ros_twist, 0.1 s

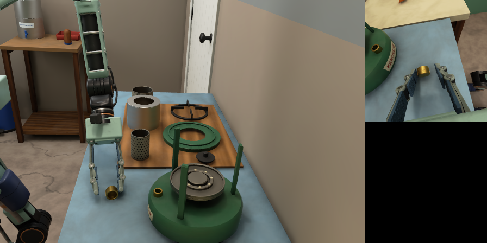R 411 -91 32, 12 -66 -74, -98 -18 0, 49. Base. Camera 497 -784 568, 13 89 -44, 99 -11 7

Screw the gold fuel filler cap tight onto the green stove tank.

twist: {linear: {x: -0.002, y: 0.004, z: -0.010}, angular: {x: -0.63, y: -0.14, z: 0.04}}
gripper: {position: 0.049}
cmd_vel: {linear: {x: 0.000, y: 0.000}, angular: {z: 0.00}}
